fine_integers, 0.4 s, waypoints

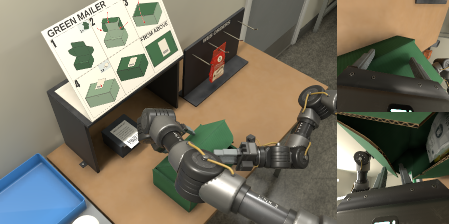R 518 92 173, 75 65 7, 10 0 -100, 33. L 663 94 130, -14 -58 -80, -37 -72 59, 96. Base. Camera 213 707 1190, 41 -50 -76, -77 -63 0
51780,9228,17334,-14226,5936,-7360,3282,66281,9442,12978,24426,-5335,-151,9571,0,0,0

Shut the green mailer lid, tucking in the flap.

51500,9335,16043,-15379,8561,-4916,3782,65992,9511,12826,24569,-5892,173,9542,11,0,1
